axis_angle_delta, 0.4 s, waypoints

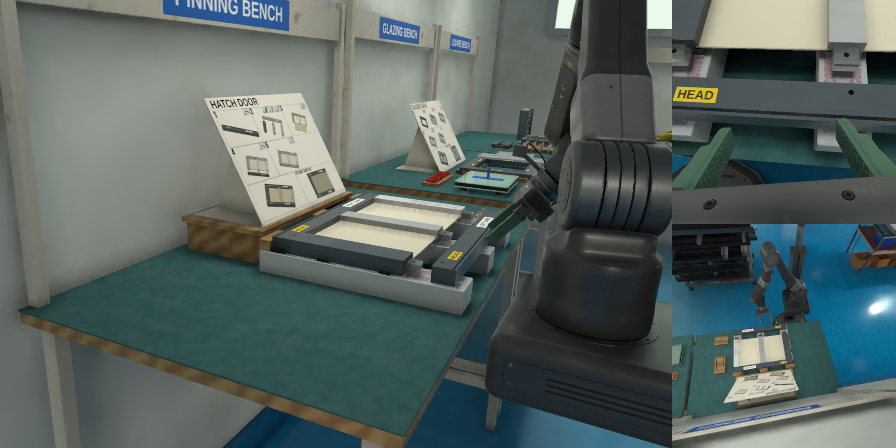R 263 -329 891, 65 13 -75, 18 -98 -1, 90. Base. Camera 56 779 1202, 44 -86 -28, -88 -47 4

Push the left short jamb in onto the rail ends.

position: -0.1 -5.6 -2.8; rotation: -0.09 0.06 -0.99 8.6
base: 0.0 0.0 0.0
